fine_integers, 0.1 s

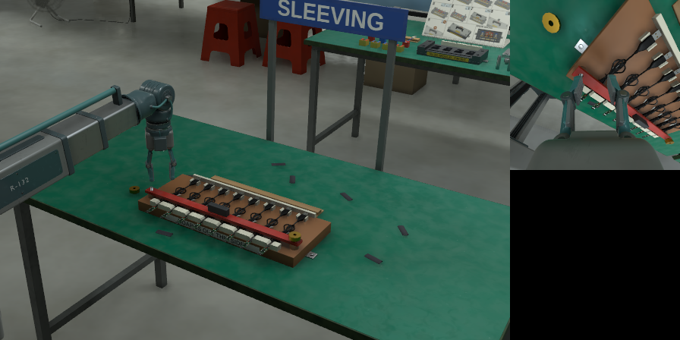R 602 324 95, 0 0 -100, 98 -21 0, 42. Base. Camera 186 -1218 903, 37 81 -45, 91 -41 1
60196,32355,9451,24428,19696,-51,4183,0,0,0

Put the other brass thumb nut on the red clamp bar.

56991,37986,8089,17155,26300,20,4185,-2,3,0
